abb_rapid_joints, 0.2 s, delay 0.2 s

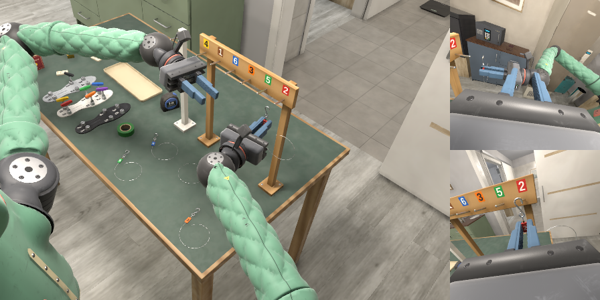R joints 99 8 -91 114 5 -59 -85, 657 364 340, 68 73 1, 73 -68 0, 10. L joints 68 108 -47 135 164 -29 -48, 508 373 429, 57 -81 -12, -81 -58 9, 32. Torso joints 571. Camera 429 -377 1006, 12 70 -71, 99 -12 5
T_ROB_R: MoveAbsJ [99.1,8.4,-90.9,114.0,5.1,-58.6,-85.5], vmax, fine, tool0;
T_ROB_R: g_MoveTo 10.0;
T_ROB_L: MoveAbsJ [68.2,107.9,-47.0,135.5,164.3,-28.9,-48.3], vmax, fine, tool0;
T_ROB_L: g_MoveTo 31.5;
Set_torso [571.0];

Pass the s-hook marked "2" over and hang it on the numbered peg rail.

T_ROB_R: MoveAbsJ [99.8,5.3,-91.1,112.5,6.9,-67.9,-85.5], vmax, fine, tool0;
T_ROB_R: g_MoveTo 0.0;
T_ROB_L: MoveAbsJ [68.1,107.8,-46.8,135.5,164.2,-28.9,-48.1], vmax, fine, tool0;
